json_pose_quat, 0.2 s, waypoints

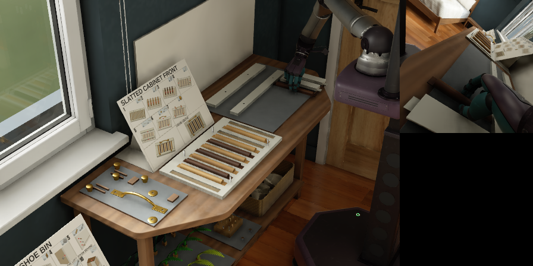R 476 -248 24, 0 4 -100, -1 100 4, 21, tips 15 28 125, 24 65 125, 6 64 125, -10 40 66, -22 39 59. Base. Camera -543 1997 1382, 48 -69 -55, -83 -56 -1
{"arm": {"position": [0.476, -0.248, 0.024], "rotation": [0.002, -0.007, 1.000, 0.019], "gripper": 0.021, "thumb": [0.015, 0.028, 0.125], "index": [0.024, 0.065, 0.125], "middle": [0.006, 0.064, 0.125], "ring": [-0.010, 0.040, 0.066], "little": [-0.022, 0.039, 0.059]}, "base": [0.000, 0.000, 0.000]}

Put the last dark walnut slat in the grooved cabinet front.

{"arm": {"gripper": 0.018, "thumb": [0.015, 0.027, 0.125], "index": [0.024, 0.061, 0.125], "middle": [0.006, 0.059, 0.125], "little": [-0.021, 0.039, 0.059]}}
